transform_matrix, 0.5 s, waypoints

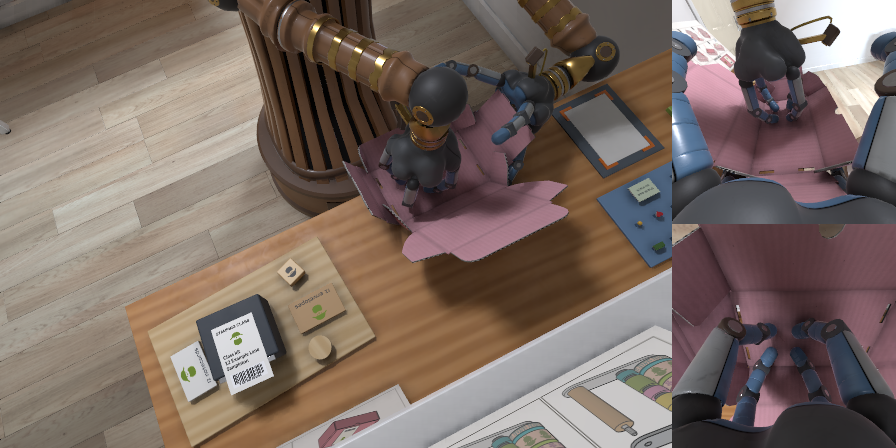R 551 -20 821, 0 0 -100, 71 71 0, 36, tips 0 -28 179, 28 1 179, 0 27 179, -28 0 179. L 532 86 889, 5 -98 -18, -82 -14 55, 195, tips 0 133 163, 133 0 164, 1 -135 163, -133 0 164. Base. Camera 837 -271 1601, -33 8 -94, 42 91 -7
right matrix: -0.708 0.706 -0.002 0.551 0.706 0.708 -0.004 -0.020 -0.002 -0.004 -1.000 0.821; gripper: 0.036; thumb: 0.000 -0.028 0.179; index: 0.028 0.001 0.179; middle: 0.000 0.027 0.179; ring: -0.028 0.000 0.179
left matrix: 0.567 -0.822 0.047 0.532 -0.118 -0.138 -0.983 0.086 0.815 0.552 -0.175 0.889; gripper: 0.195; thumb: 0.000 0.133 0.163; index: 0.133 0.000 0.164; middle: 0.001 -0.135 0.163; ring: -0.133 0.000 0.164
base: 0.000 0.000 0.000

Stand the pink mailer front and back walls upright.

right matrix: -0.712 0.702 0.001 0.550 0.702 0.712 -0.001 -0.020 -0.001 0.000 -1.000 0.813; gripper: 0.040; index: 0.030 -0.001 0.180; middle: 0.001 0.031 0.180; ring: -0.031 0.001 0.180
left matrix: 0.672 -0.741 0.023 0.540 -0.149 -0.166 -0.975 0.080 0.726 0.651 -0.222 0.911; thumb: 0.000 0.132 0.163; index: 0.134 0.000 0.164; middle: -0.001 -0.132 0.165
